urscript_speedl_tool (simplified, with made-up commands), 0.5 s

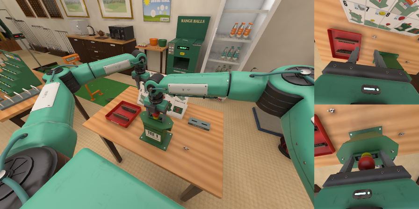R -5 436 379, 0 100 0, 90 0 -43, 80. L -103 409 616, 0 100 0, 90 0 -44, 46. Base. Head 26 42. Camera 639, 0 67 74, 100 0 0

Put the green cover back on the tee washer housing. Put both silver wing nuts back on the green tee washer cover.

right: speedl(in_tool([0.001, 0.000, 0.016, 0.00, 0.00, 0.00]), a=5)
right: rq_move(38)
left: speedl(in_tool([0.000, 0.000, 0.000, 0.00, 0.00, 0.00]), a=5)
left: rq_move(148)
set_base([0.000, 0.000, 0.000])
set_head([0.00, 0.00])
